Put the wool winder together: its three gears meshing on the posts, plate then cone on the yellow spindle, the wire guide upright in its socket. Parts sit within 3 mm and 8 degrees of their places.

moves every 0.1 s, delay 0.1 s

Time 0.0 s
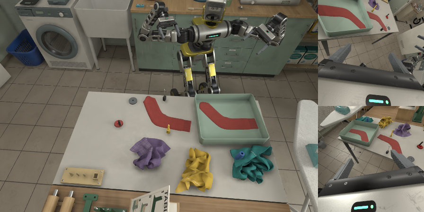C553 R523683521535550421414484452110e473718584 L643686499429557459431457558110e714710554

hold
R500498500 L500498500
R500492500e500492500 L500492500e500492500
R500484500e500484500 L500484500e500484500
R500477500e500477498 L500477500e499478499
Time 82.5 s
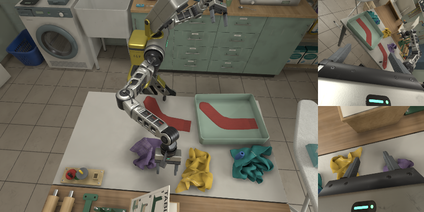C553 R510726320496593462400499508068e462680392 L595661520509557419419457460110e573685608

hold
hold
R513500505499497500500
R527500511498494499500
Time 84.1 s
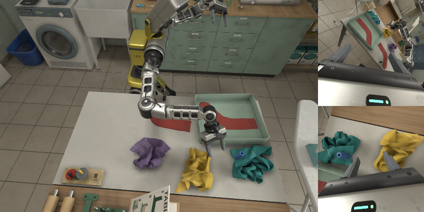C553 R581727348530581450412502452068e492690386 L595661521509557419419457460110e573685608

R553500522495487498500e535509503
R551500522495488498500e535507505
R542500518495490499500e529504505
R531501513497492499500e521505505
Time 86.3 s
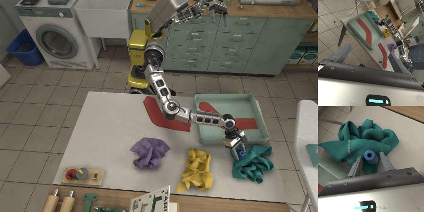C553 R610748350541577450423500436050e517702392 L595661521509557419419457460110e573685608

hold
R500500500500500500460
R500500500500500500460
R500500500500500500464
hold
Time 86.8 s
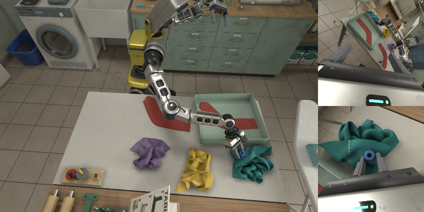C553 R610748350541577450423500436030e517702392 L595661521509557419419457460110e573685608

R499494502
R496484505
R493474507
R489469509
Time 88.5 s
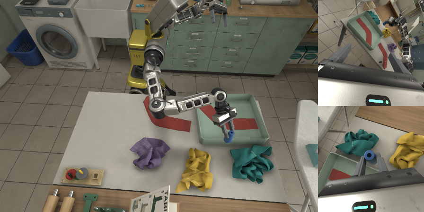C553 R589715362534576445415500448030e500691387 L595661520509557418419457461110e573685607

B471501470
R496499498 L497499499 B457502456
B448502446
B443503440
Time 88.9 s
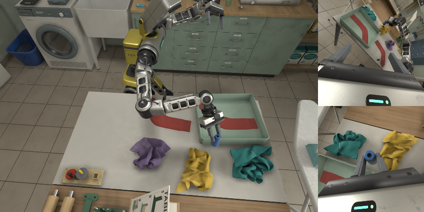C553 R559715355528576442410500457030e467691390 L581661512501557418415457469110e567685600

L500500499 B442503439
B445503443
B454502452
B466502464
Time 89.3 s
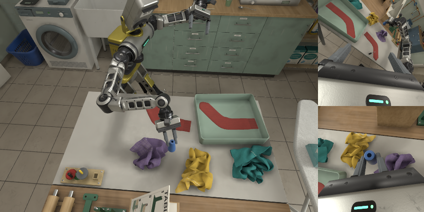C553 R505715351518576438404501473030e423691401 L554661501486557419411457484110e557685591

L503501501 B480501479
hold
R503501500 L502501501
hold
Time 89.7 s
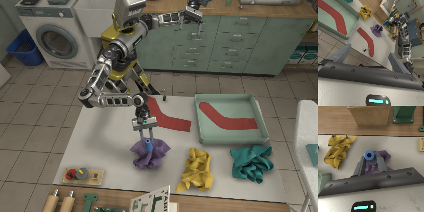C553 R490715352514576437402500478030e414691404 L547661500482557420411457489110e554685589

hold
hold
hold
hold
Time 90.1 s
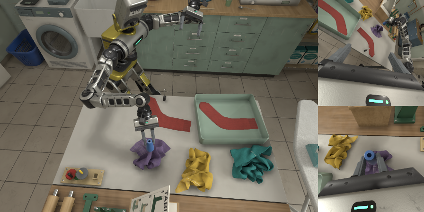C553 R490715351514576437402500478030e415691404 L547661500482557420411457489110e554686589

R489500497500502500500
R476500493500503500500
R463499489500504500500
R455499486500506500500
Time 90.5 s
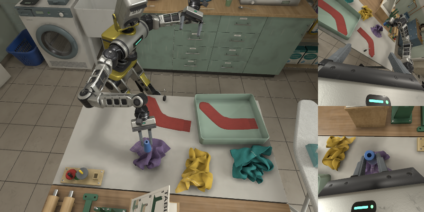C553 R481715349512576436402500482030e407690406 L547661500482557420411457489110e554686589

R451500485500507500500
R450500486501507500500
R450500486500507500500
R450500485500507501500
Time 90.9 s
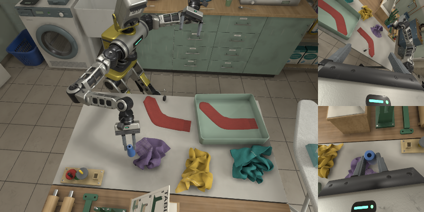C553 R459715342505576436400500493030e393685412 L547661500482557420411457489110e554686589

R451499485500507501500
R451499485500507500500
R450500485500507500500
R450500485500507500500e482496514
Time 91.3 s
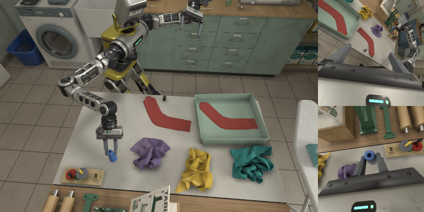C553 R438715336498577436400500503030e384680418 L547661500482557420411457489110e554686589

R450499486500507500500
R450499486500507500500
R450500486500507501500
R453500486500506501500
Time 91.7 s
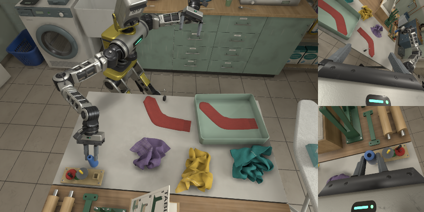C553 R416715330491577436401500513030e378679423 L547661500482557420411457489110e554685590

R465505490500504500500
R479510494500503500500
R491512497
R497510499
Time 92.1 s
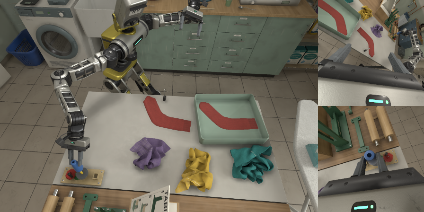C553 R405718327488577437402500518030e377678425 L547661500482557420411457489110e554685590

R500506500
hold
hold
hold
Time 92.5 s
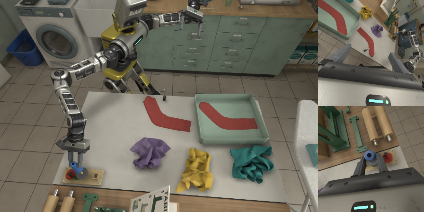C553 R405720327488577437402499518030e377678425 L547661500482557420411457489110e554685590

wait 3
R501500500
hold
R501500500
hold
hold
R500504500
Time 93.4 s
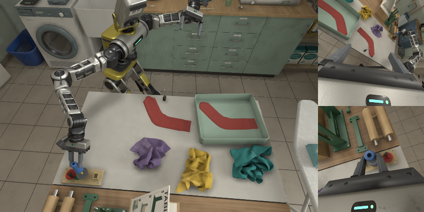C553 R406720327488577437402499518030e377678424 L547661500482557420411457489110e554685590

R499509500
R499510500
R499508500
R500504500
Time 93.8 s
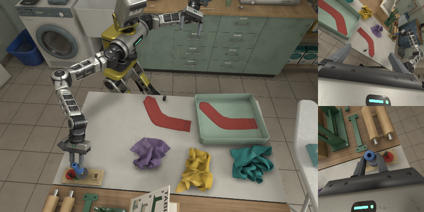C553 R405724327488577437402499518030e377678424 L547661500482557420411457489110e554685590

hold
hold
R500508500
R500515500
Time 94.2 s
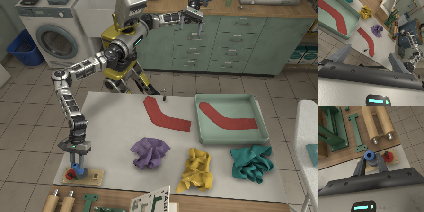C553 R405727327488577437402499518030e377678424 L547661500482557420411457489110e554685590

R500517499
R500515500
R500512500
R500509500
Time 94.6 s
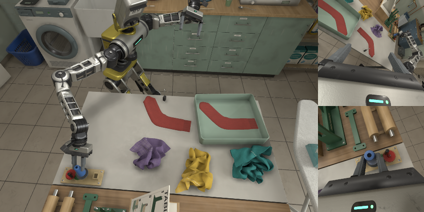C553 R405732326488577437402500518030e378679424 L547661500482557420411457489110e554685590

R500505500
hold
hold
R500500500499500500520
hold
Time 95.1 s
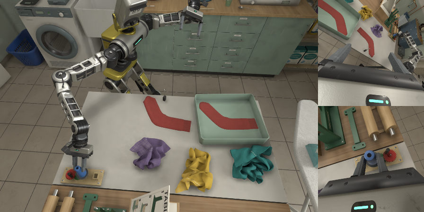C553 R405733326488576437402499518035e378679424 L547661500482557420411457489110e554685590

hold
hold
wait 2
R503489507e495501505
R506481514500499500500
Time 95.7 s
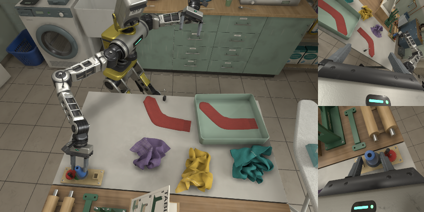C553 R405733327488576436402499518050e377679424 L547661500482557420411457489110e554685589

R513485520501493501500
R519495524501486502500
R524500528502483502500
R526501531502482502500
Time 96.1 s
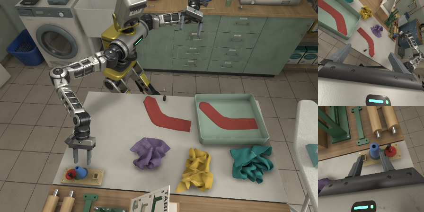C553 R412728336495577436400497504050e372676430 L547661500482557420411457489110e554685589

R527501532502482502500
R527501532502482502500e491500512
R527501532502482502500
R527502532502482502500
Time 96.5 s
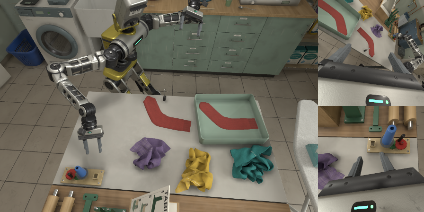C553 R425728352511578439404494474050e368675436 L547661500482557420411457489110e554685589

R527501532502482502500
R527501532502482502500
R526501532502482502500
R527501533502482502500
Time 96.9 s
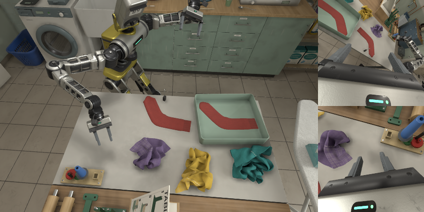C553 R435729364523580445413492452050e367673439 L547661500482557420411457489110e554685589

R527501533502481502500e499501502
R526501533502481502500e499503501
R526501533502482502500
R526501533502482502500
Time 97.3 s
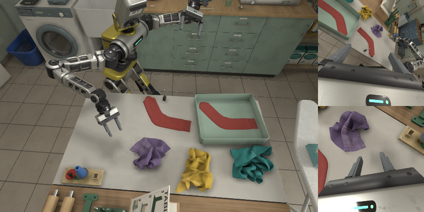C553 R448729380535583456432490427050e367674439 L547661500482557420411457489110e554685589

R526502534502482502500
R526502534502482502500
R526501534502482502500
R525501533503482502500e508505487
